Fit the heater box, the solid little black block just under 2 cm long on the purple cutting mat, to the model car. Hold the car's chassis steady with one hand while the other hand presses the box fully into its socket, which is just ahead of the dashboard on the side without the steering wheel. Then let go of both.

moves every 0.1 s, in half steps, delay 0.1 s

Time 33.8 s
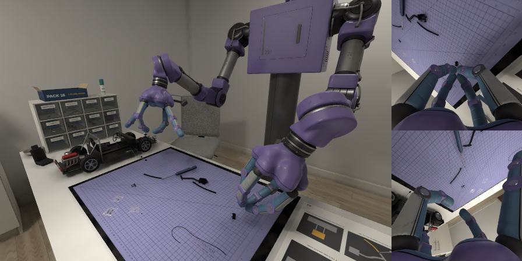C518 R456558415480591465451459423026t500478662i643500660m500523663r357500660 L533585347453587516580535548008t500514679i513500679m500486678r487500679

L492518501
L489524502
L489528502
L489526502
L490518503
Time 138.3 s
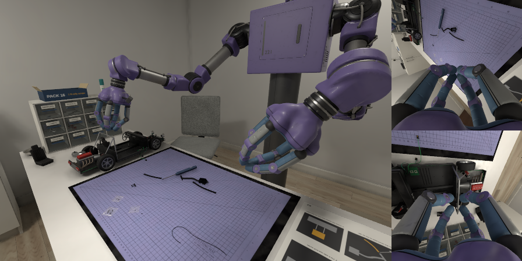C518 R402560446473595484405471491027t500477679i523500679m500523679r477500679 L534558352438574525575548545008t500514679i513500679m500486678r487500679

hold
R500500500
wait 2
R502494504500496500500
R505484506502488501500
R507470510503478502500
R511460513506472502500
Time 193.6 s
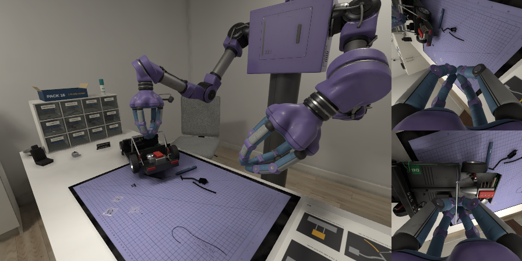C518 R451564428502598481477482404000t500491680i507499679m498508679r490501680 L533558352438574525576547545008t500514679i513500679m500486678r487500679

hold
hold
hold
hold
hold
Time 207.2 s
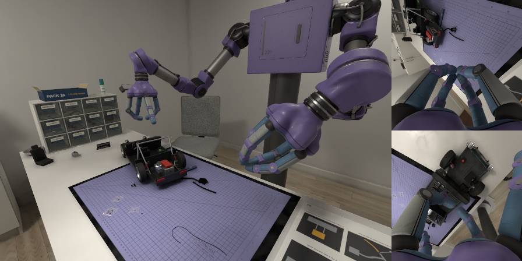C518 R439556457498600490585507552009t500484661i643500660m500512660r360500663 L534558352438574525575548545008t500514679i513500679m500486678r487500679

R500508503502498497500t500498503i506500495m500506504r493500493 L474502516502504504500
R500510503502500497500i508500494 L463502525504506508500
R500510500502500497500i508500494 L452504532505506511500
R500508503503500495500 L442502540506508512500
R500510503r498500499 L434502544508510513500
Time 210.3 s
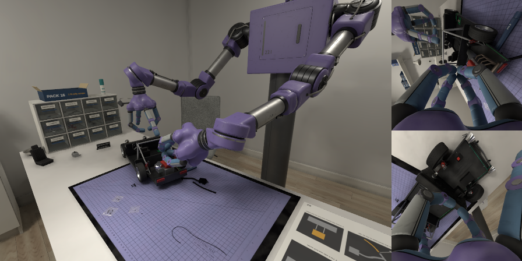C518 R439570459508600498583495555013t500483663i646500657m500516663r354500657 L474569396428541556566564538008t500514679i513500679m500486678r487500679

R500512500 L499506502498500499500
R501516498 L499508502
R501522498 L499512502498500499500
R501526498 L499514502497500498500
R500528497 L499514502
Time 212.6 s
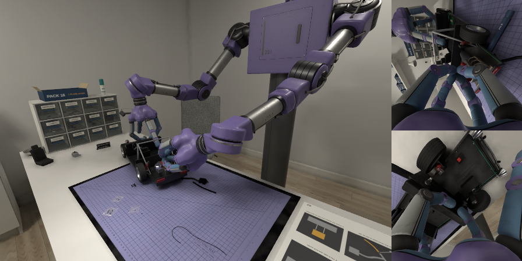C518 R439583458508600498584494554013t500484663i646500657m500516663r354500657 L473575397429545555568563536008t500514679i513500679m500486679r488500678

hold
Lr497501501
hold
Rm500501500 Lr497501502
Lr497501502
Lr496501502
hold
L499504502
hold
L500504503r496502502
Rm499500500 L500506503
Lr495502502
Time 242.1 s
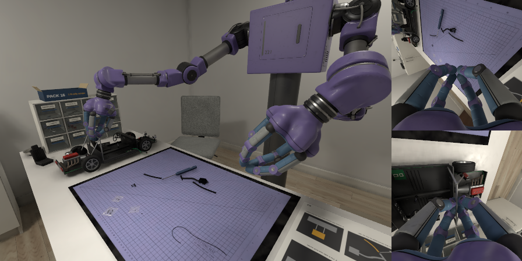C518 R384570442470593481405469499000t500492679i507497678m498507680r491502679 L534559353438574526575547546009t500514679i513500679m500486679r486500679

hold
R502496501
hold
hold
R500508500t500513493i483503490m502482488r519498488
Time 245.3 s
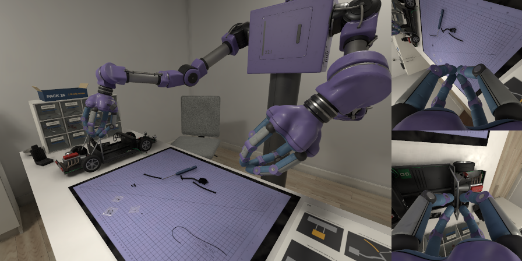C518 R386565444470593481405469499028t500476679i523500679m500523679r477500679 L534559353438574526575547546009t500514679i513500679m500486679r486500679

R510470507
R507482505
R502492501
hold
hold
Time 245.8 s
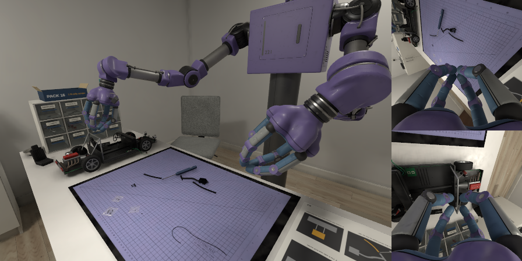C518 R388559445470593481405469499028t500476679i523500679m500523679r477500679 L534559353438574526575547546009t500514679i513500679m500486679r486500679

R504500501
R512500501
R524500500502502501500
R536500501
R550498501503502500500
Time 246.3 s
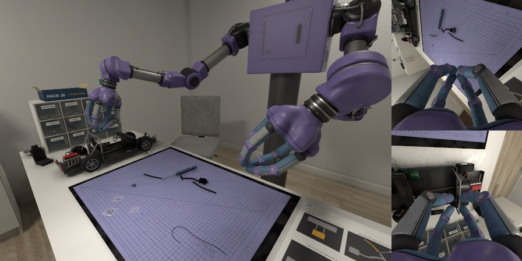C518 R392559445469593482405469499028t500476679i523500679m500523679r477500679 L534559353438574526575547546009t500514679i513500679m500486679r486500679

R564500504
R576502503503502500500
R588504504503502500500
R594506503504502498500
R594508506506502499500
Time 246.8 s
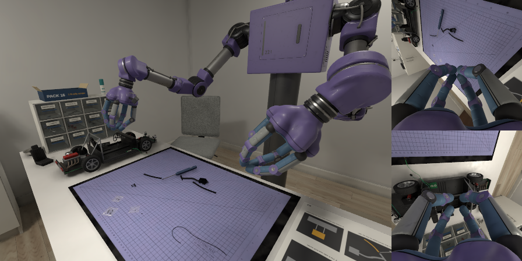C518 R411559446468593484405468501028t500476679i523500679m500523679r477500679 L534559353438574526575547546009t500514679i513500679m500486679r486500679

R594512506506504499500
R593516507506504499500
R586520507506504499500
R577524508504504498500
R566530510504504498500
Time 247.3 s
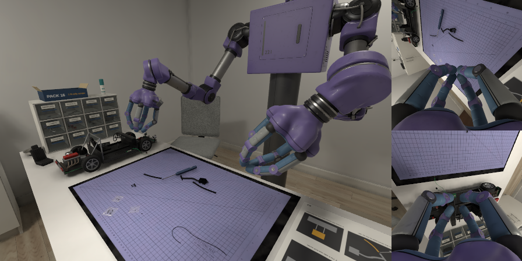C518 R435563448467594489406467502028t500476679i523500679m500523679r477500679 L534559353438574526575547546009t500514679i513500679m500486679r486500679

R556536511
R545538510
R533536509501502498500
R521532508
R515528506
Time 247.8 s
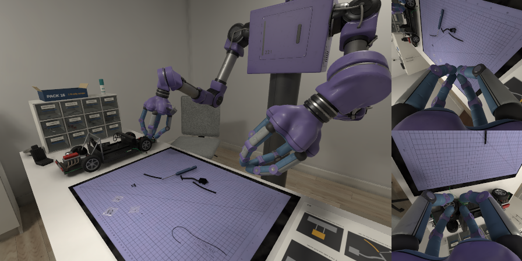C518 R448572451467594491406467504028t500476679i523500679m500523679r477500679 L534559353438574526575547546009t500514679i513500679m500486679r486500679

R508520506
R506512502
hold
hold
hold
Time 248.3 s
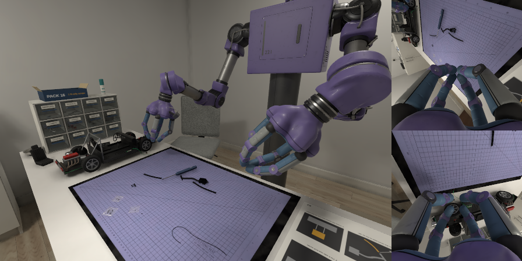C518 R450576452467594492405468504028t500476679i523500679m500523679r477500679 L534559353438574526575547546009t500514679i513500679m500486679r486500679

Rt500503500i501501501m500501501r499500501
Rt500514499i499502502m500502504r498501504
Rt500535491i505504508m500503506r497502507
Rt500545483i515504511m499507509r493503509
Rt500536483i504504506
Ri496502500r498501503
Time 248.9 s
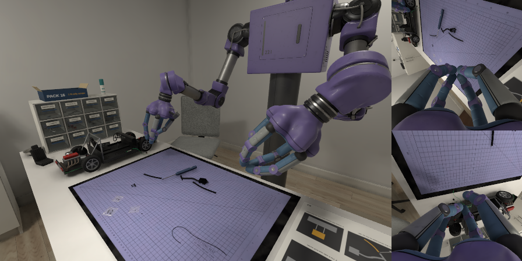C518 R450576452467594492405468504000t500516669i535504689m499531688r469503688 L534559353438574526575547546009t500514679i513500679m500486679r486500679

Ri497501500
Rt500501499i499500500m500498499r502500499
Rt500497503i493498491m500487490r510499490
Rt500481513i495496471m501493471r504498471
Rt500476516i504495451m501501452r495497452
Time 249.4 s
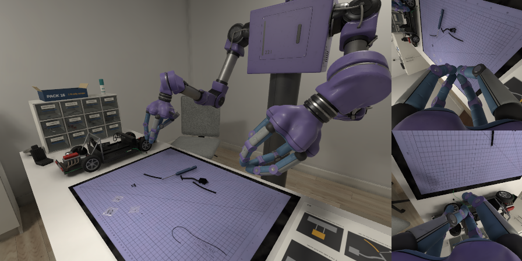C518 R450576452467594492405468504000t500524664i524504684m499528685r477503683 L534559353438574526575547546009t500514679i513500679m500486679r486500679

Rt500475515i512497458m501505455r488498459
Rt500477514m501496465
Rt500494502i507500493m500504486r494500493
Rt500499501i504500496m500504494r496500496
Rt500499501i502500496m500503496r497500496
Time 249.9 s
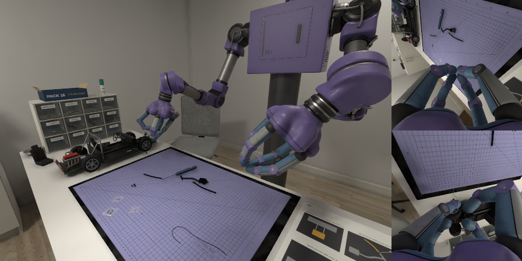C518 R450576452467594492405468504012t500501678i532500636m500532635r468500636 L534559353438574526575547546009t500514679i513500679m500486679r486500679

R500502497500498500500r498500496
R500502493500496497500
R503502482497494493500
R504502471497490490500
R505504459496484488500
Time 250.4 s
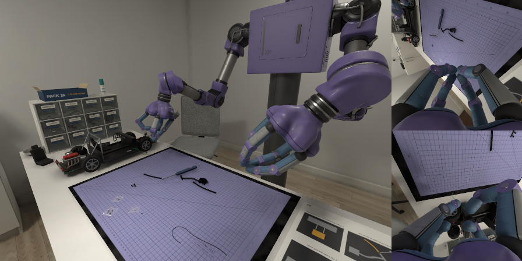C518 R450577449471595490404471501015t500500679i534500632m500534632r466500632 L534559353438574526575547546009t500514679i513500679m500486679r486500679

R506504450494480484500
R508504444492478480500
R509504443493476478500
R507504441494476481500
R507504441494478481500
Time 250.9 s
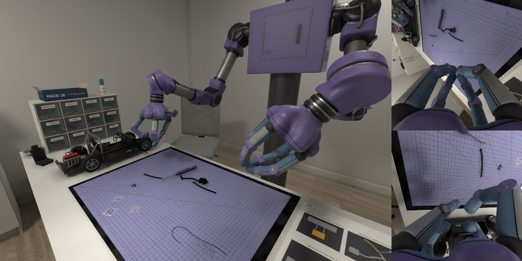C518 R453578435490598481402487482015t500500679i534500632m500534632r466500632 L534559353438574525576547546009t500514679i513500679m500486679r486500679

R508504447493480483500
R507502456493482485500
R504502466494486488500
R503500478496492492500
R503500490498496496500
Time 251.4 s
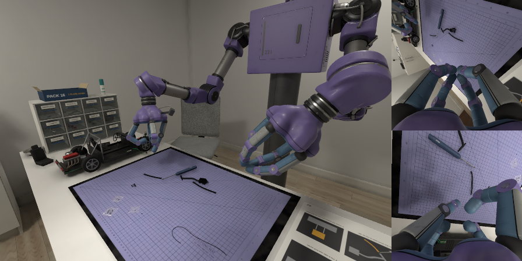C518 R455579423507597476406499467015t500500679i534500632m500534632r466500632 L534559353438574525575547546009t500514679i513500679m500486679r486500679

R501500496
hold
hold
hold
Rt500493503i503500505m500502505r498500505
Rt500458511i519500526m500519526r481500526
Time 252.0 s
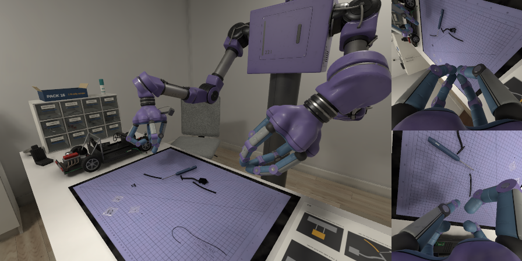C518 R455579422508597475406499466015t500500679i534500632m500534632r465500632 L534559353438574526575547546009t500514679i513500679m500486679r486500679

Rt500418508i559500540m500559540r441500540
Rt500391486i585500527m500585527r416500527
Rt500407470i583500502m500583502r417500502
hold
Rt500478484i522500491m500522491
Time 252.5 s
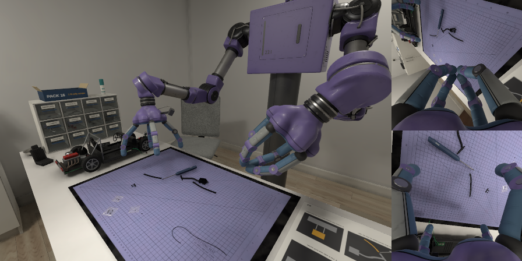C518 R455579422508597475406499466196t500375669i626500668m500626668r374500668 L534559353438574526575547546009t500514679i513500679m500486679r486500679

Ri507500496m500507496
hold
R500502500
R499506502
R498516503501500498500
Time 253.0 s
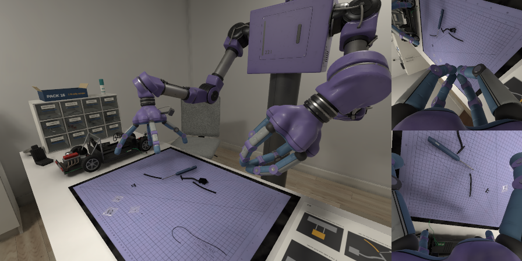C518 R455579422508597475406499466196t500363659i638500662m500638662r363500662 L534559353438574526575547546009t500514679i513500679m500486679r486500679

R497524508
R497528508
R498528506
R498522503
R499516502
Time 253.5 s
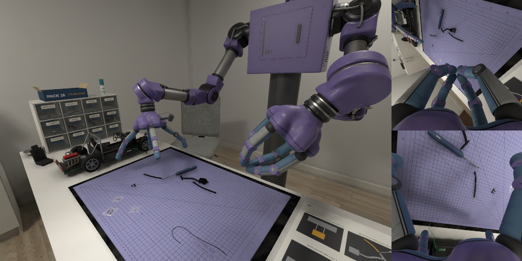C518 R455586423509597476406500466196t500363659i638500662m500638661r363500662 L534559353438574526575547546009t500514679i513500679m500486679r486500679

R500512500
R502510501
hold
R500502500
hold
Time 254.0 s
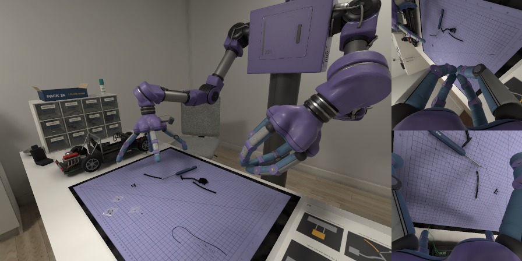C518 R455588424509597476406500466196t500363659i638500662m500638661r363500662 L534559353438574526575547546009t500514679i513500679m500486679r486500679

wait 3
R501500498
R503500495
R504502491
R505502489
R505502489
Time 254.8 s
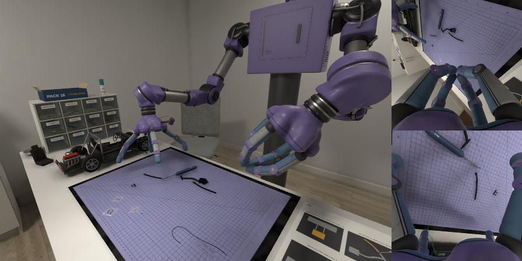C518 R455588422509597476406500466196t500363659i638500662m500638661r363500662 L534559353438574526575547546009t500514679i513500679m500486679r486500679

R506502487
R505502489
R502502494
R500500497
hold
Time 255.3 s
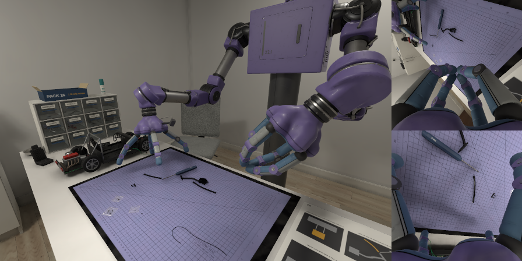C518 R456589420509597476406500466196t500363659i638500662m500638661r363500662 L534559353438574526575547546009t500514679i513500679m500486679r486500679

R500500500
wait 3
R500502500
R500504500
R500504500
R500504500
R500506500
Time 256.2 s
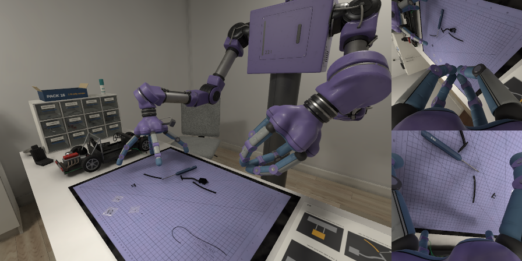C518 R456589420509597476406500466196t500363659i638500662m500638661r363500662 L534559353438574526575547546009t500514679i513500679m500486679r486500679

R500506500
R500504500
hold
Rr499499499
hold
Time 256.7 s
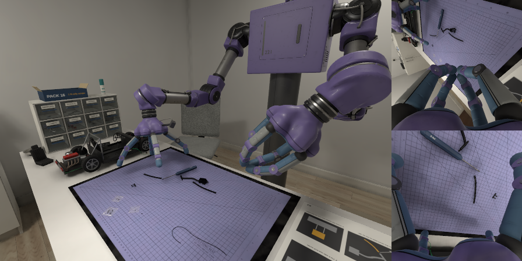C518 R456591420509597476406500466196t500363659i638500662m500638661r362500662 L534559353438574526575547546009t500514679i513500679m500486679r486500679

hold
hold
hold
R501500498
R499502494r499500499
R497504490
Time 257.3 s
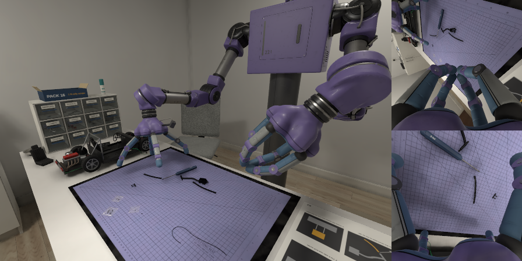C518 R456591419509597476406500466196t500363659i638500662m500638661r362500662 L534559353438574526575547546009t500514679i513500679m500486679r486500679

R496504488
R496502485
R496502482r499501499
R495502479
R496502478
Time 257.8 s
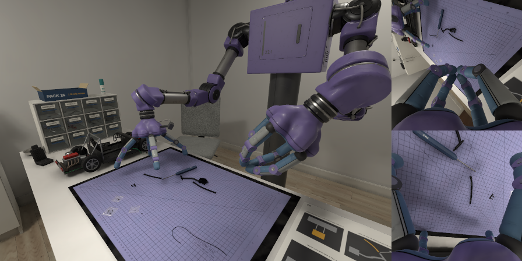C518 R455591416508597477406500466196t500363659i638500662m500638661r360500661 L534559353438574526575547546009t500514679i513500679m500486679r486500679

R496502478
R494500481r499500500
R494502481
R494502481
R496502482
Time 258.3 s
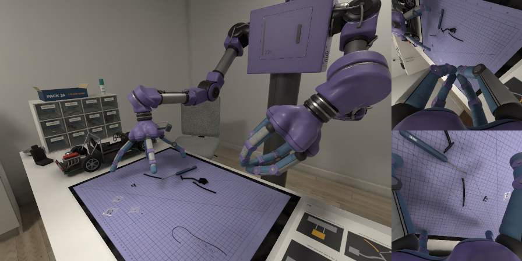C518 R453591410509597476406500466196t500363659i639500662m500638661r360500661 L534559353438574526575547546009t500514679i513500679m500486679r486500679

R496500482r502500501
R496500485r503500501
R497502490r503500501
R499502494r502500501
hold
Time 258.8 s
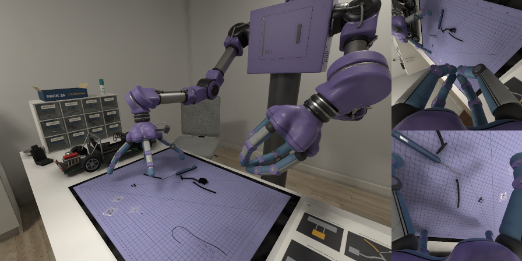C518 R452591407509597477406500466196t500363659i639500662m500638661r363500662 L534559353438574526575547546009t500514679i513500679m500486679r486500679

hold
hold
R500498500
R500496500r500501500
R499490502
R498484503r499500499
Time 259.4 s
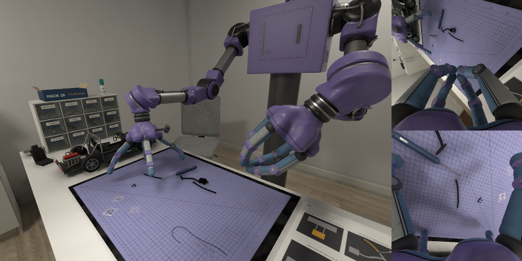C518 R453591407509597476406500466196t500363659i639500662m500638661r363500662 L534559353438574526575547546009t500514679i513500679m500486679r486500679

R496482509
R496486519
R494490530
R491494540
R489498546
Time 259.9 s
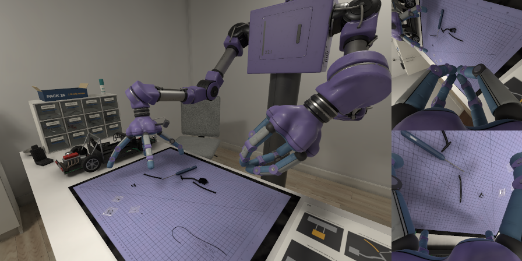C518 R451587412509597476406500466196t500363659i639500662m500638661r363500662 L534559353438574526575547546009t500514679i513500679m500486679r486500679

R490500549
R491500547
R490500545
R491502537
R494506530
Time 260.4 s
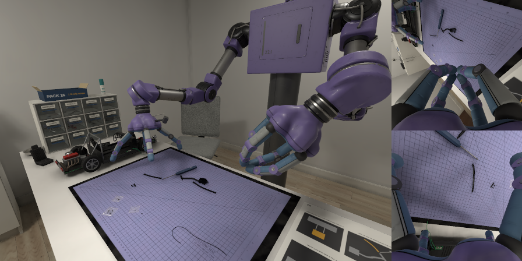C518 R449587424509597476406500466196t500363659i639500662m500638661r363500662 L534559353438574526575547546009t500514679i513500679m500486679r486500679

R495508521
R496508512
R498506506
R498504503
hold
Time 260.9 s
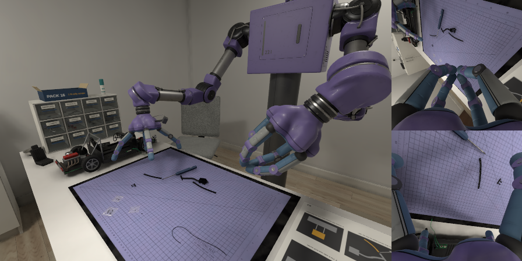C518 R448589428509597476406500466196t500363659i639500662m500638661r363500662 L534559353438574526575547546009t500514679i513500679m500486679r486500679

hold
R500500500
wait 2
R502500504
R505502506
R507502510
R509502511
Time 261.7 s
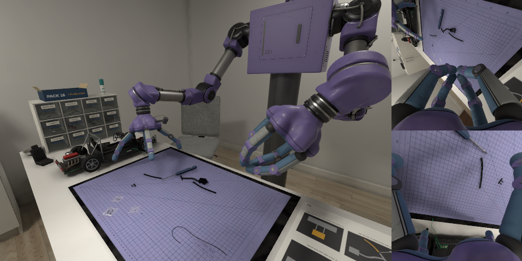C518 R448589429509597476406500466196t500363659i639500662m500638661r363500662 L534559353438574526575547546009t500514679i513500679m500486679r486500679

R509506511
R504510508
R500510503
R502512501
R502510501
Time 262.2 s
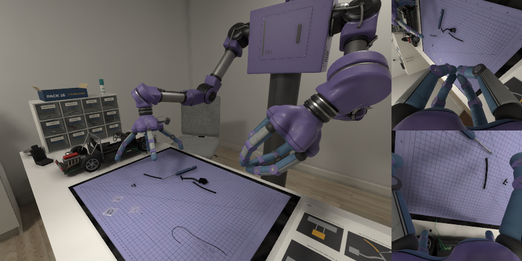C518 R449591432509597476406500466196t500363659i639500662m500638661r363500662 L534559353438574526575547546009t500514679i513500679m500486679r486500679

R500506500
hold
hold
R500500500
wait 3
R497500498
R495500494
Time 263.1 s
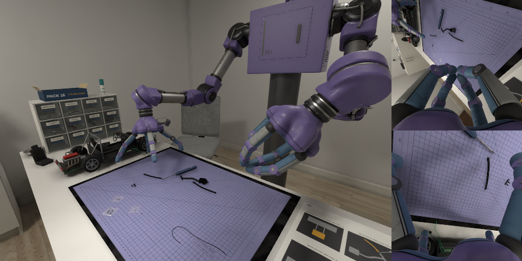C518 R450592432509597476406500466196t500363659i639500662m500638661r363500662 L534559353438574526575547546009t500514679i513500679m500486679r486500679

R494500491
R493500490
R491500489
R489500487
R489500487
